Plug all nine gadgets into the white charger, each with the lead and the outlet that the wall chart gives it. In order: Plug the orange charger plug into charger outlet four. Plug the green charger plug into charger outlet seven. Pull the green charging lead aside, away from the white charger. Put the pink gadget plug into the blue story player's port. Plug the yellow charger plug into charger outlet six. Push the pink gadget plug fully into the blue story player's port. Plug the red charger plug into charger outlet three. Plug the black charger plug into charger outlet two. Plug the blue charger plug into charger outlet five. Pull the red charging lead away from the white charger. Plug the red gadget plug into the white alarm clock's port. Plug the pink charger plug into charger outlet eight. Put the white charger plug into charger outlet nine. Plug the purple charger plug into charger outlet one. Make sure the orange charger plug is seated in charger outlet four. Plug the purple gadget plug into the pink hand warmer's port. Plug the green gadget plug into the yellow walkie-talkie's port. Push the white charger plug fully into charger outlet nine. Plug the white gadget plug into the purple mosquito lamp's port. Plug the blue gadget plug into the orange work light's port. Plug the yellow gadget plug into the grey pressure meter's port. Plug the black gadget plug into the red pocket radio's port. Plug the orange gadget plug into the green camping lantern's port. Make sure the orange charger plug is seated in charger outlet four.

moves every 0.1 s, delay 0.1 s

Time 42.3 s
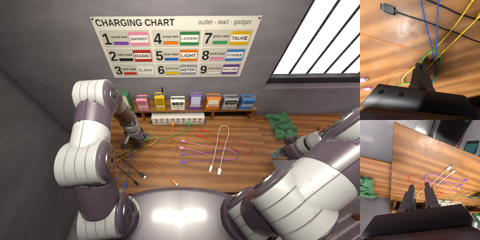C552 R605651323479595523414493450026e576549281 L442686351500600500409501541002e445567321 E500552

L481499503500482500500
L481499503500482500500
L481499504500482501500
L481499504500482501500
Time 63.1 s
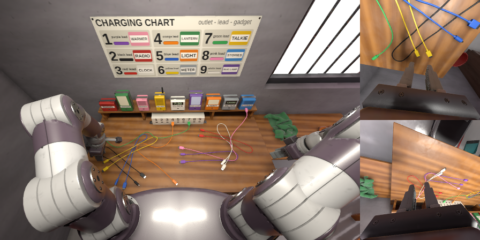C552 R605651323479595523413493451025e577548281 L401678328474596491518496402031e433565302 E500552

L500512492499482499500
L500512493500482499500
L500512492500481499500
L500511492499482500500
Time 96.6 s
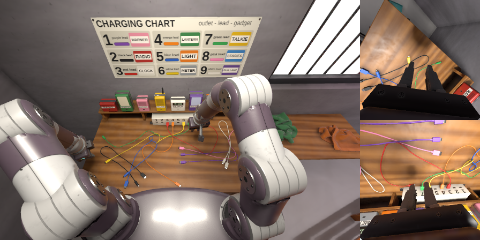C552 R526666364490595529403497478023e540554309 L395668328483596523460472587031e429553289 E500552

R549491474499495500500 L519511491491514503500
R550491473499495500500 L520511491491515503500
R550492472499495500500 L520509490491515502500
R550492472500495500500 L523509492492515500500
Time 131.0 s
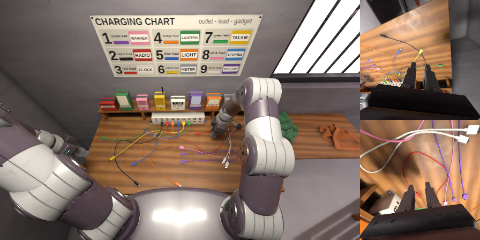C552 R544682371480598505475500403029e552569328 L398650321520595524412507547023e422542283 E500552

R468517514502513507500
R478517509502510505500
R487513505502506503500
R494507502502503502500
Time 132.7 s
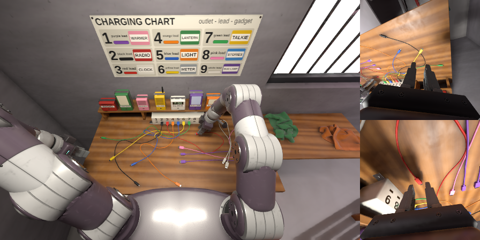C552 R530689378470595503490500400029e549580333 L398650321520595524412507547023e422542283 E500552

R501501502500484500500
R501501501500485500500
R500501501500487500500
R500500501500490500500
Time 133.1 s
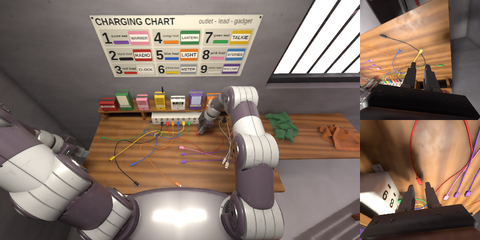C552 R530689379470595495514500401029e549584335 L398650321520595524412507547023e422542283 E500552

R501500500500494500500
R501500499500497500500
hold
hold
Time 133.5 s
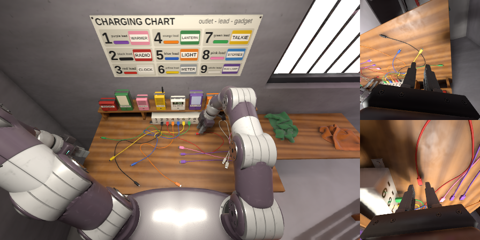C552 R530690379471595492523499403029e548585336 L398650321520595524412507547023e422542283 E500552

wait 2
R500504499501500500500
R500510499501500500496
R501514499
R501516499
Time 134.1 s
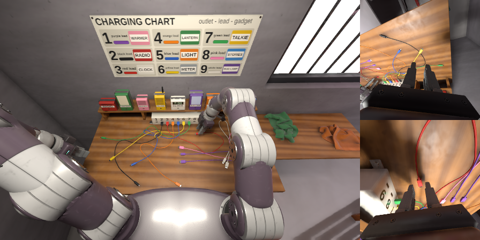C552 R530693379471595493523500403025e548588337 L398650321520595524412507547023e422542283 E500552

R501513499501500500500
R501507499
R501502499
hold
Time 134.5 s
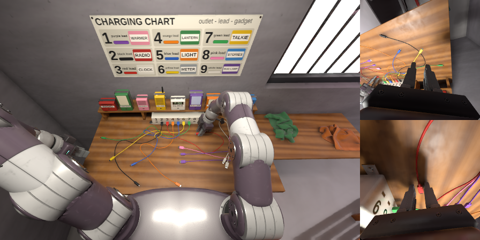C552 R530698379471595494523500403025e548591337 L398650321520595524412507547023e422542283 E500552

hold
R500499499500500500475
hold
hold
hold
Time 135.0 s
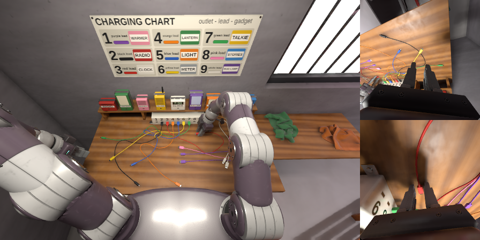C552 R530698379471595494523500403025e548591337 L398650321520595524412507547023e422542283 E500552

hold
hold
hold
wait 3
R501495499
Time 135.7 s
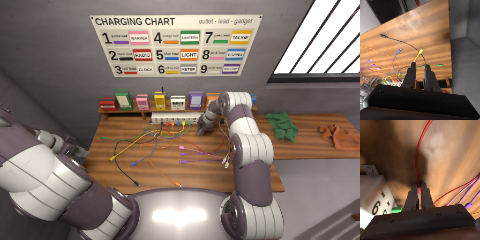C552 R530698379471595494523500403012e548591337 L398650321520595524412507547023e422542283 E500552

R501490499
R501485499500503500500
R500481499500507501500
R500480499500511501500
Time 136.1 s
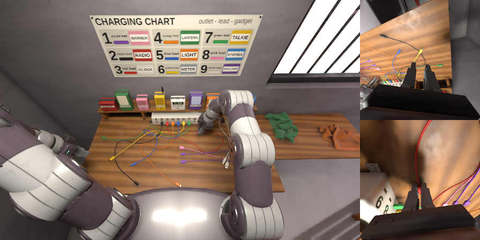C552 R530693379471595495519501402012e548585335 L398650321520595524412507547023e422542283 E500552

R499480499500515500500
R499481499500517500500
R499482500500517500500
R499483500499517500500
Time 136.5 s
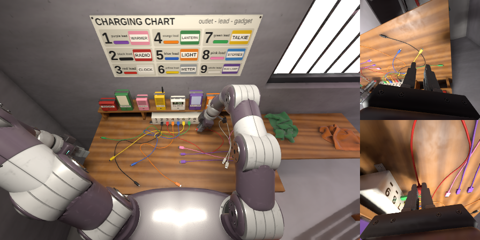C552 R529685379470595502496501400012e548577332 L398650321520595524412507547023e422542283 E500552

R497484500499518500500
R493488502500518500500
R490491502500518500500
R487493503500517501500
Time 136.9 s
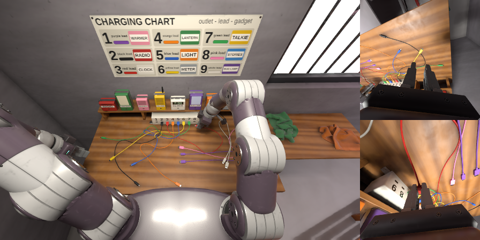C552 R527679380472595510468500405012e546571329 L398650321520595524412507547023e422542283 E500552

R485494504501517501500
R484495504501518500500
R484496504500518500500
R484496504500518500500
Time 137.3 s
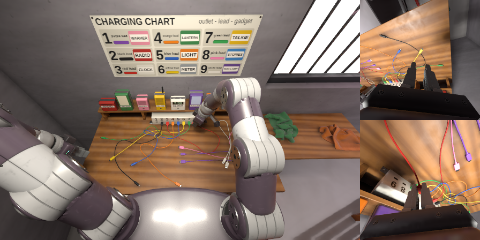C552 R520677382475595518443501418012e540569327 L398650321520595524412507547023e422542283 E500552

R484496503500517500500
R484495503501518500500
R485495504501518500500
R485494504500518501500
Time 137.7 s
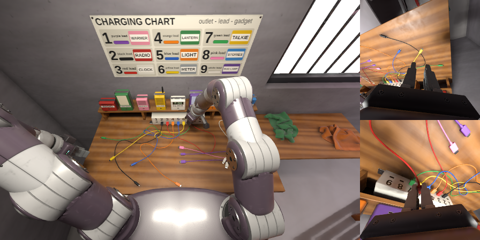C552 R513675384481595524423501436012e534568326 L398650321520595524412507547023e422542283 E500552

R485493504500518501500
R486493504501518500500
R486491503501518500500
R487489503500518500500
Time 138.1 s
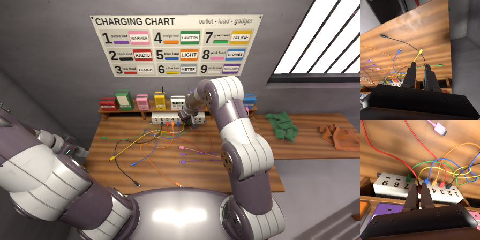C552 R506673386488595528409501460012e528567324 L398650321520595524412507547023e422542283 E500552

R488489503500518500500
R488489503500518500500
R489489505500517500500
R492493508500513501500
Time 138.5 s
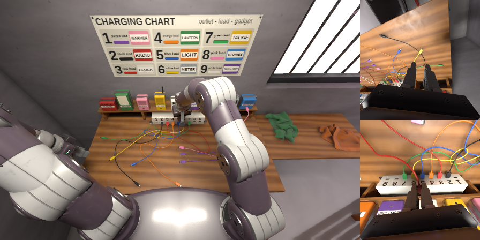C552 R500668388497595530401501486012e523567323 L398650321520595524412507547023e423542283 E500552

R494495512501509501500
R498498512
R500499509500501500500
R501500504
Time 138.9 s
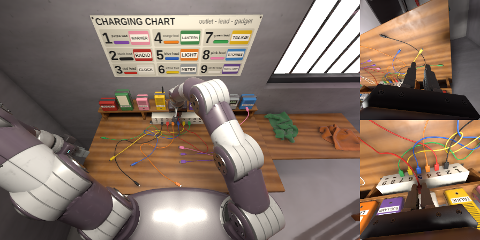C552 R497667392500595530400501497012e521571324 L398650321520595524412507547023e423542283 E500552

hold
hold
R501498499
hold
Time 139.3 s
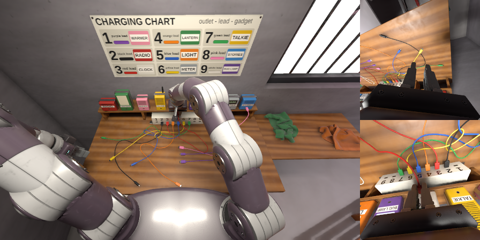C552 R497667393500595530400501497012e521571325 L398650321520595524412507547023e423542283 E500552

hold
hold
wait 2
R501500502
R501501505500501501500
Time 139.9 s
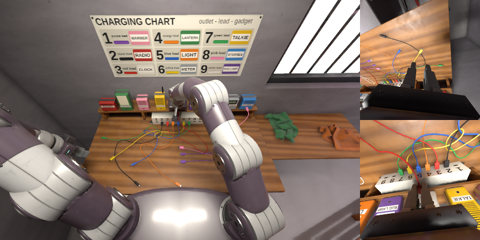C552 R497667394500595530400501497012e521571325 L398650321520595524412507547023e423542283 E500552

R502501507
R501500509501501500500
R501500509
R501499507
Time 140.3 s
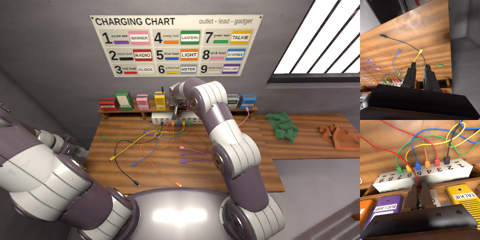C552 R497667397500595530400500499012e521575327 L398650321520595524412507547023e423542283 E500552

R501499506
R501498507
R501498508
R501498509
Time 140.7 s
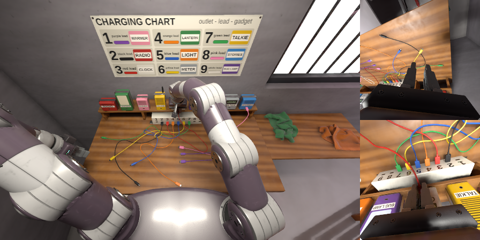C552 R497667400500596529400500498012e521577329 L398650321520595524412507547023e423542284 E500552

R501498508
hold
R501498504502500501500
hold
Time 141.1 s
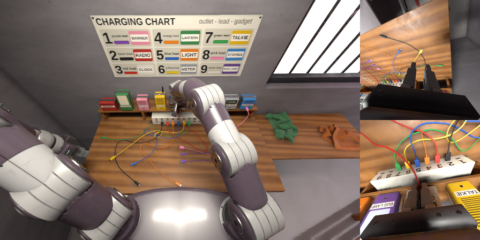C552 R497667401500596529400500498012e521577329 L398650321520595524412507547023e423542283 E500552

hold
R501499501501500500500
R501499497500500500500
hold
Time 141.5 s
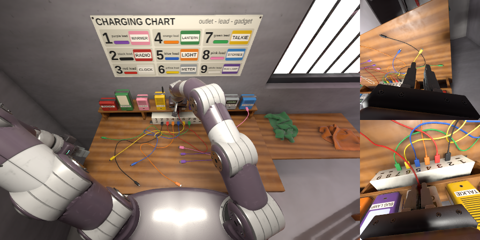C552 R497667400500596530400500498012e521577328 L398650321520595524412507547023e423542283 E500552

hold
R501499497
hold
R501499497499500500510
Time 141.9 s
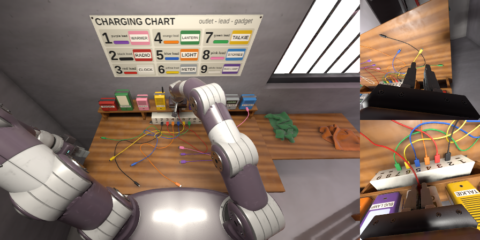C552 R497667400500595530400500498012e521576328 L398650321520595524412507547023e423542282 E500552

hold
hold
hold
hold
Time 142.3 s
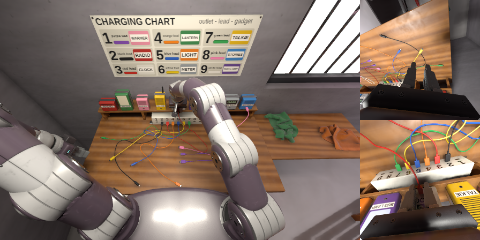C552 R497667399500596529400500498022e521576328 L398650321520595524412507547023e423542283 E500552

hold
R501495496
R501490492500500500505
R501482489500497500500
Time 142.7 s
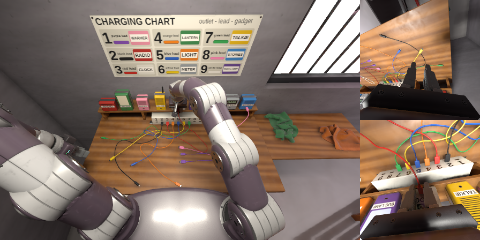C552 R497665398500596529400500498027e522574327 L398650321520595524412507547023e423542282 E500552

R502476486500494500506
R502476484500489500500
R503478481500485500500
R505485476499483500500
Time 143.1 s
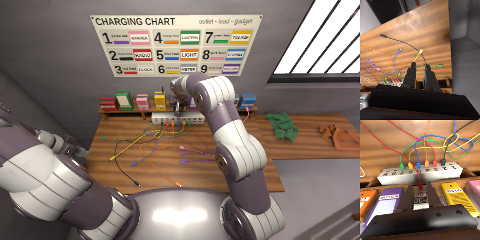C552 R498656391495596529402500482033e524563321 L398650321520595524412507547023e423542283 E500552

R506493470498481500500
R506497467499481500500
R506499465499481500500
R506500465499481500500
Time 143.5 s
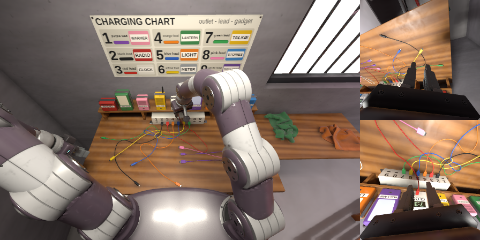C552 R500654378487596526411500455033e528555313 L398650321520595524412507547023e422542283 E500552

R506503466499481500500
R506509471499481500500
R505516477499481500500
R503524483499481500500e499506510 Le500501500
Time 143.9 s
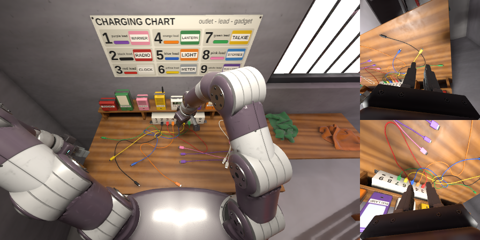C552 R502658365481596521428500431033e531552310 L398650321520595524412507547023e422542283 E500552

R503529485499481499500
R504531487499482499500
R503532487499482500500
R503531487500481500500
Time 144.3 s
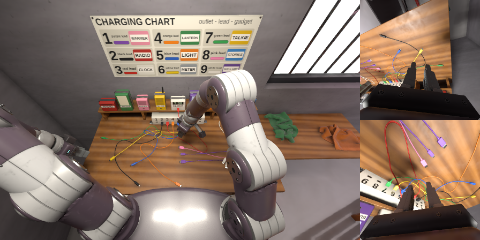C552 R503673360477596513450499414033e530559317 L398650321520595524412507547023e423542283 E500552

R503531487500481500500
R503530487500482500500
R503527489500484500500
R502520491500487500500
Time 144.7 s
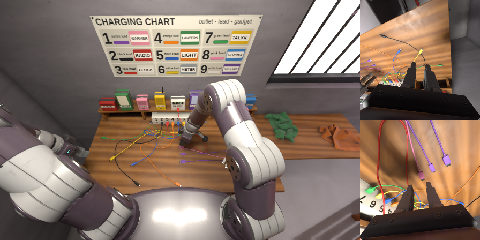C552 R504687355475597506475499403033e530569321 L398650321520595524412507547023e423542283 E500552

R501512494501492500500
R501505497
R501501498500499500500
hold
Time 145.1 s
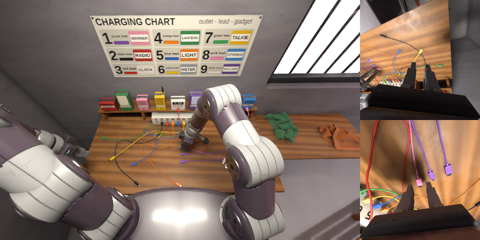C552 R504690353474597504483500402033e529572322 L398650321520595524412507547023e423542283 E500552

hold
hold
R502504500500500500497
R502509500
R502514500501500500500
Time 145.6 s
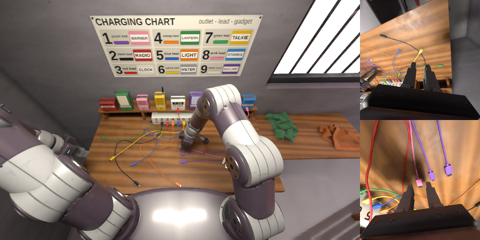C552 R505692353474597504483499401030e529574323 L398650321520595524412507547023e423542283 E500552

R502516499
R501512500
R501506500
R501503499
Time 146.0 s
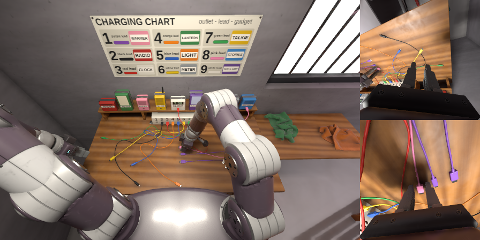C552 R505698354475597504483500401030e529579324 L398650321520595524412507547023e423542283 E500552

hold
hold
R501499499500499500470
hold
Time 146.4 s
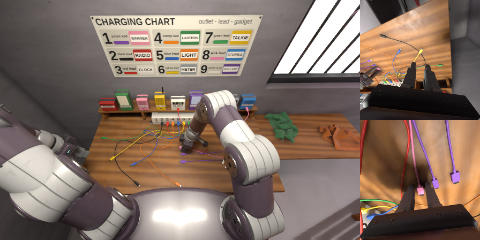C552 R505698354475597505483500401030e529579325 L398650321520595524412507547023e423542283 E500552

hold
hold
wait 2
R500495499
R501489499500501501500
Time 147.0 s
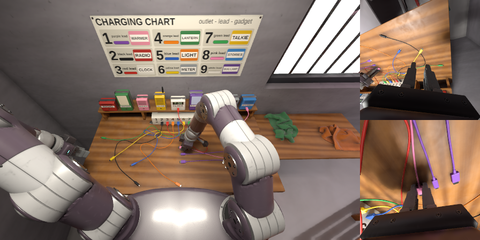C552 R505698354475597504484500401016e529579324 L398650321520595524412507547023e423542283 E500552

R502482501500504501500
R503476504500507500500
R505473506500512500500
R507471508500516500500
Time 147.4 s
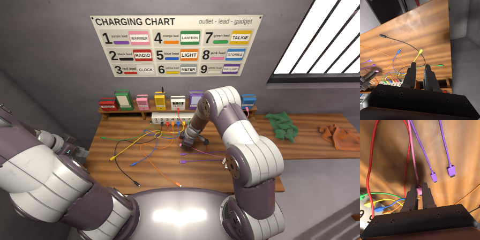C552 R505689355474596507475500403016e531570321 L398650321520595524412507547023e423542283 E500552

R507470510500517500500
R507470510500518500500
R507470510500518500500
R507471511500518500500
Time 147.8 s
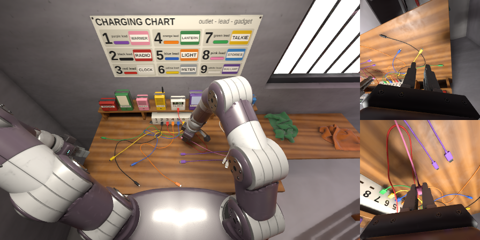C552 R508676360477596514450500413016e533560317 L398650321520595524412507547023e423542283 E500552

R508475513500518500500
R510480516500518500500
R513487520500519501500
R516494524501519501500
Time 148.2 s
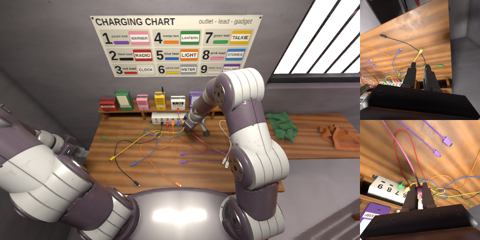C552 R512666367481596519428500431016e535555316 L398650321520595524412507547023e423542283 E500552

R517498526501518500500
R517499527501518500500
R516500526501519500500
R515502524501519500500
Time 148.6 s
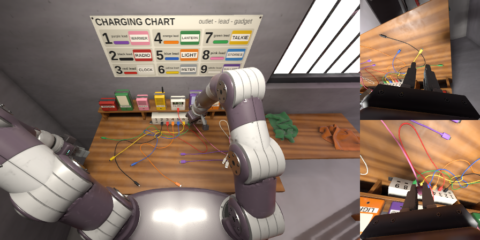C552 R519665379487596524411500454016e537559320 L398650321520595524412507547023e422542283 E500552

R513509519501518500500
R510515515501518500500
R506522508501518500500
R503528503501516499500
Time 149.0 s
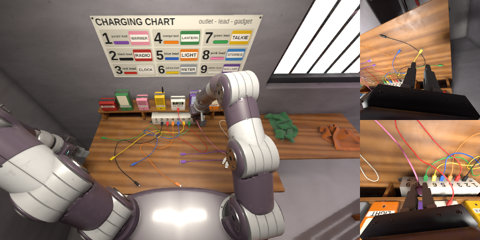C552 R524670387494596527402500481016e536565326 L398650321520595524412507547023e422542283 E500552

R501530501501512499500
R501529500501508500500
R500527499501504501500
R500525499
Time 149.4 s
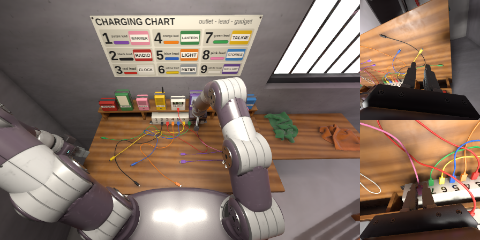C552 R524684388500596528400500497016e534575331 L398650321520595524412507547023e423542283 E500552

R501519499
R501511499
R501505499
hold
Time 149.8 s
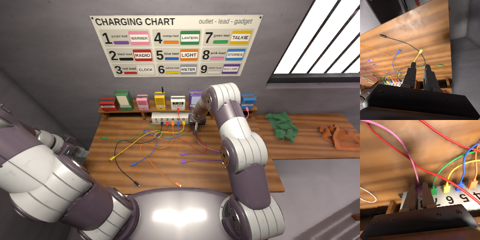C552 R524691388499596529400500497016e534579333 L398650321520595524412507547023e423542282 E500552

R500499499
hold
hold
R501499499
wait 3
R501500501
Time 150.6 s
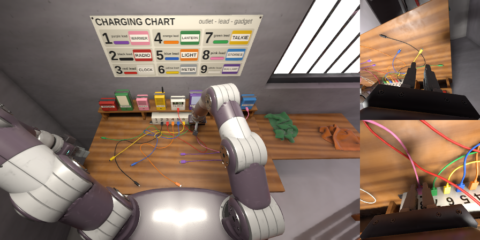C552 R524691388499596529400500497016e534579333 L398650321520595524412507547023e423542283 E500552

R501502504500501500500
R501501506
R501500507
R501499509501500500500
